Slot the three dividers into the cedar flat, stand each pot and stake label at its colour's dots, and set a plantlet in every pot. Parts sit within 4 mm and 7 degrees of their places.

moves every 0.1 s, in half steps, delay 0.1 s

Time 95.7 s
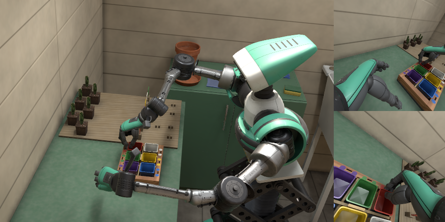C531 R480757599500600498402500520000t514540624i524552626m506554625r490542556l478541551e533704676 L475746533529572563591500459096t515512623i521394624m504394625r487393622l472396602e564727501

Rt501510497i499495498m500496498
Rt500503499i500498499m500499499
R502498501t500499500i500501500m500501500
Rt500499500i500501500m500501500
R500498500t500498500i500502500m500502500
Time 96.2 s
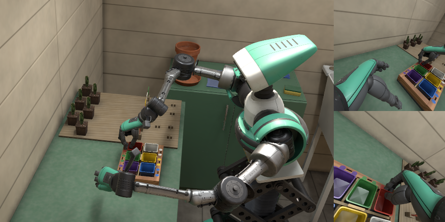C531 R480757599500600498402501520001t514538625i524553626m506555625r490542556l478541551e533704676 L475746533529572563591500459096t515512623i521394624m504394625r487393622l472396602e564727501

Rt500498500i500502500m500503500
Rt501495500i499507500m500506500r500499501l500499501
Rt501490499i499511499m500511500r500497503l500499504
R500494500i500512499r500499506l500499503
R501474502t500493500m500505500r500499505l501499506e503482503
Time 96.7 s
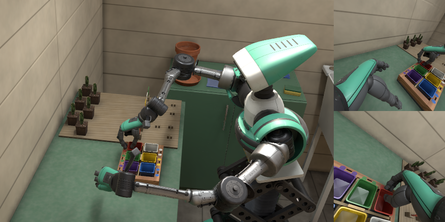C531 R480757599500600498402501520017t515531624i523561625m506564625r490540558l478540553e533704676 L475746533529572563591500459096t515512623i521394624m504394625r487393622l472396602e564727501

R503454511
R510448540501498504500r500500502l501499504
R520452570502494507500r500500502l500500502
R525462592502494507500r500500502l500500501
R526472601502494507500r500500502e542488596
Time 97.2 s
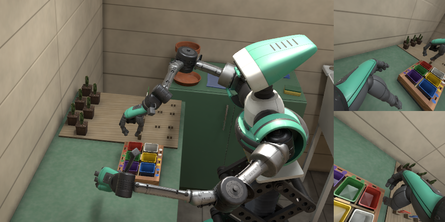C531 R482746610496600499402497517026t515526625i524567625m506567625r490540564l479539559e536699685 L475746533529572564591500459096t515512623i521394624m504394625r487393622l472396602e564727501

R526486602502494507500r500500502
R527498599504494507500
R521516576503494505500
R514528547501496502500
R506522522
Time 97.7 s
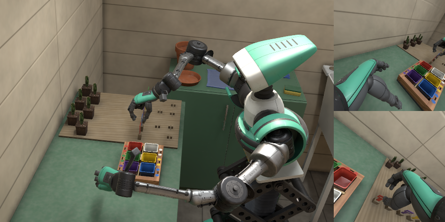C531 R489745633490599500401490512026t515526625i524567625m506567625r490540566l479539559e549700709 L475745533529572563591500459096t515512623i521394624m504394625r487393622l472396602e564727501

hold
hold
hold
R501510498t500504500i500499500m500498500
R501520498500502500500t500506500i500496500m500496500
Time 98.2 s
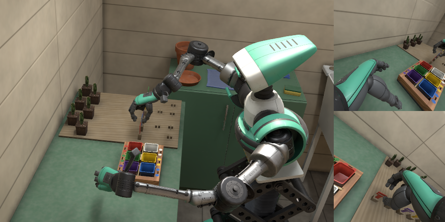C531 R489747635490599501401490512026t515526625i524567625m506567625r490540566l479539559e550702712 L475746533529572563591500459096t515512623i521394624m504394625r487393622l472396602e564727501

R501524498m500496500
R500522500t500505500i500496500m500496500
R500518500t500505500i500496500m500496500
R500512500t500505500i500496500m500496500e500498500
R502506501t500505500i500496500m500496500
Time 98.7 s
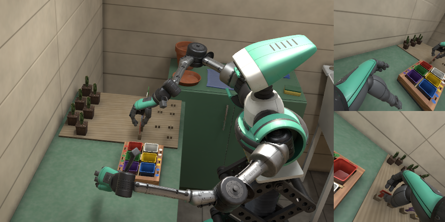C531 R489754635490599501401490513011t515535625i524561625m506560625r490540566l479539559e550704711 L475746533529572563591500459096t515512623i521394624m504394625r487393622l472396602e564727501

Rt500505500i500496500m500495500
Rt500505500i500496500m500495500
Rt500505500i500496500m500495500
Rt500500499i500496500m500495500
R500496500t500500499i500496500m501500500
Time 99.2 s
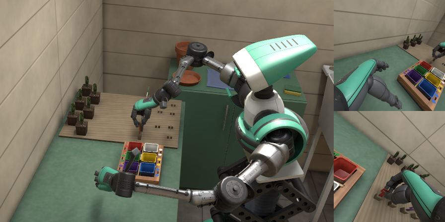C531 R489754635490599501401490513001t515539625i524556625m506554626r490540566l479539559e550703711 L475746533529572563591500459096t515512623i521394624m504394625r487393622l472396602e564727501

R500478500i500495500
R499456498t500508499i499499500m500498499
R496442491t501512497i499499499m499495498r500501498l500500498
R492440477t502515495i499497498m499493497r500500497
R481448449i499495497l501500497e471468453
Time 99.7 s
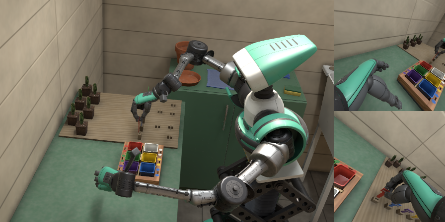C531 R488744633490599501401490513000t515541625i524554626m506554626r490540565l479539558e550701711 L475746533529572563591500459096t515512623i521394624m504394625r487393622l472396602e564727501

R471458424t501511496i499493497r500500497
R467466410502500501500r500500497l501501498
R466476406r500500497l500500498
R466486406e465488408
R468500411r500500497l500500498e474492414
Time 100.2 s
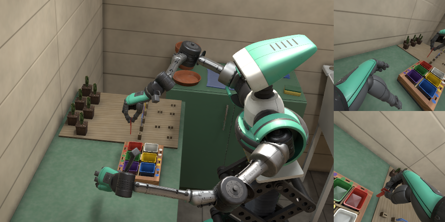C531 R480735612490600502401490513000t515541624i524554625m506554625r490540561l479540555e539695692 L475746533529572563591500459096t515512623i521394624m504394625r487393622l472396602e564727501

R476518435499498502500
R487534465
R495524488m500493497r500501498l500501498
hold
R500500500
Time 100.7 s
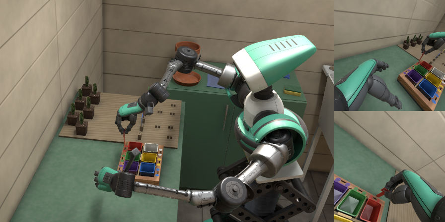C531 R475740600490600502401490512000t515541624i524554625m507553625r491540558l479541552e534696677 L475746533529572563591500459096t515512623i521394624m504394625r487393622l472396602e564727500

Ri498495498r499501499l500501499
R502502501
R506504500
R508508500r500502499
R508508500
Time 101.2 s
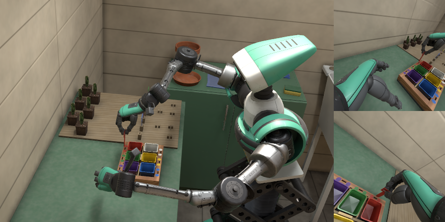C531 R476741600490599501401490512000t515541624i523554625m507553625r490542556l478542551e534696678 L475746533529572563591500459096t515512623i521394624m504394625r487393622l472396602e564727500

R504506499
R500506500
R500506500
R500506500
R500508500
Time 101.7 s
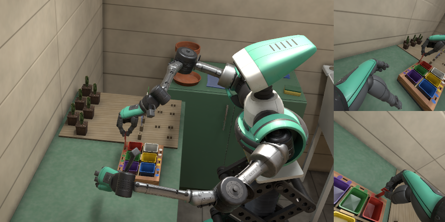C531 R477743600490599501401490512000t515541624i523554625m507553625r490543556l478542551e534697678 L475746533529572563591500459096t515512623i521394624m504394625r487393622l472396602e564727501

hold
hold
hold
R499516502501496498500
R499534502499492498500
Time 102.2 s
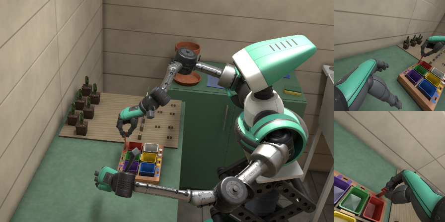C531 R477744600490599501401490512000t515541624i523554625m507553625r490543556l478542551e534697678 L475746533529572563591500459096t515512623i521394624m504394625r487393622l472396602e564727501

R499542502499490498500
R499538502499490498500t500511496m499493496
R500522500501494498500
Re501496498
hold
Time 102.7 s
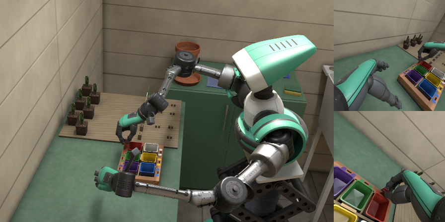C531 R476752600492600501400492505000t515541624i523554625m507553625r490543556l478542551e534702680 L475746533529572563591500459096t515512623i521394624m504394625r487393622l472396602e564727501

hold
Rt500509498i499496499m499495498
R500498500t500503499i500499499m500498499
Rt500499500i500501500m500501500
Ri500501500m500501500
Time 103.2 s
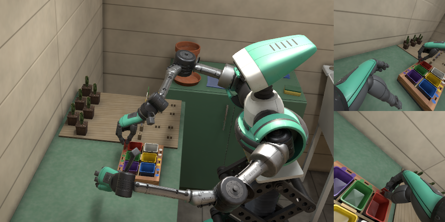C531 R476752600492600501400492505000t515540625i523555625m507553625r490543556l478542551e534701680 L475746533529572563591500459096t515512623i521394624m504394625r487393622l472396602e564727501

Rt500498500i500502500m500502500
R500494500t500498500i500502500m500502500
R501474504t500494500i500506500m500506500r500499501l500499501
R504454516t500489500i500511501m500511500r500499502
R513454549500502500500t500489500i500510500m500511500r500498506l501498505
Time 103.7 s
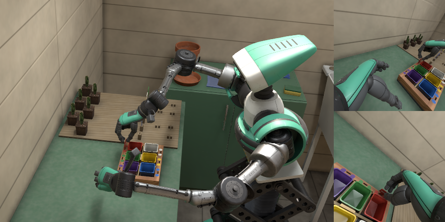C531 R476749601492600500400492505008t515535625i523559625m507558625r490542556l478541551e534700680 L475746533529572563591500459096t515512623i521394624m504394625r487393622l472396602e564727501

R522464585499504502500i500506500r500499504l501499504e528486578
R527476605499504502500m499503500l500500504e539492594
R528486609500504500500r500498503l500499504e546500596
R528496609500506500500r500498504l500499504e553506593
R528498609l501499503e562510592
